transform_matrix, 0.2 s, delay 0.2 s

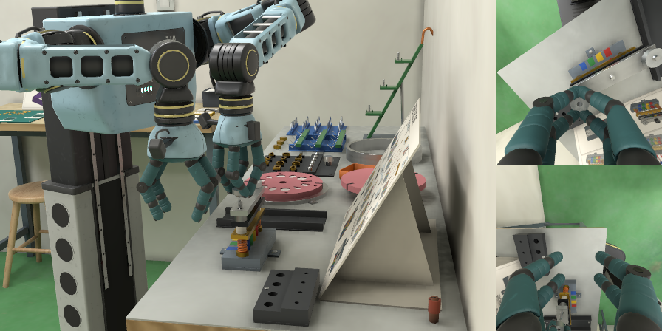R 404 -300 991, 0 0 -100, -94 -35 0, 45, tips 19 -31 131, 19 30 131, -19 30 131, -19 -30 131. L 389 -118 973, 0 0 -100, 17 99 0, 0, tips 19 3 131, 19 -3 131, -19 -5 131, -19 6 131. Base. Camera 1009 -1029 1302, -53 81 -25, 84 54 -4
right matrix: 0.347 -0.938 0.003 0.404 -0.938 -0.347 0.000 -0.300 0.001 -0.003 -1.000 0.991; gripper: 0.045; thumb: 0.019 -0.031 0.131; index: 0.019 0.030 0.131; middle: -0.019 0.030 0.131; ring: -0.019 -0.030 0.131
left matrix: -0.985 0.172 -0.001 0.389 0.172 0.985 -0.002 -0.118 0.001 -0.002 -1.000 0.973; gripper: 0.000; thumb: 0.019 0.003 0.131; index: 0.019 -0.003 0.131; middle: -0.019 -0.005 0.131; ring: -0.019 0.006 0.131
base: 0.000 0.000 0.000

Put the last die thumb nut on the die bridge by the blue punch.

right matrix: 0.347 -0.938 0.003 0.404 -0.938 -0.347 0.001 -0.301 0.001 -0.003 -1.000 0.991; index: 0.019 0.031 0.131; middle: -0.019 0.031 0.131
left matrix: -0.985 0.172 -0.001 0.390 0.172 0.985 -0.001 -0.119 0.001 -0.001 -1.000 0.964; thumb: 0.018 0.001 0.129; index: 0.019 0.002 0.129; middle: -0.019 0.001 0.128; ring: -0.019 0.000 0.128
